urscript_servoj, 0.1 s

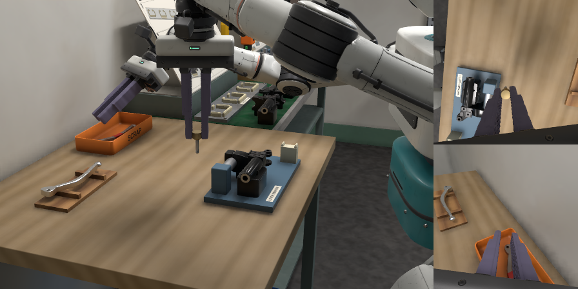R joints 72 30 -42 56 -102 62 -29, 758 -208 78, 62 52 -59, 64 -77 0, 19. L joints 115 11 -95 67 -68 100 151, 507 47 136, 0 0 -100, 100 7 0, 16. Torso joints 205. Base. Camera 388 969 455, 8 -93 -35, -100 -9 0
servoj([1.2535, 0.5266, -0.7305, 0.9772, -1.7747, 1.0893, -0.5098]) # right
rq_move(216) # right
servoj([2.0034, 0.1982, -1.6533, 1.1735, -1.1795, 1.7402, 2.6281]) # left
rq_move(222) # left
set_torso([0.205])
set_base([0.000, 0.000, 0.0000])

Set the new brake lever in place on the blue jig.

servoj([1.2581, 0.4765, -0.7701, 1.0284, -1.8197, 1.0687, -0.4247]) # right
rq_move(202) # right
rq_move(238) # left
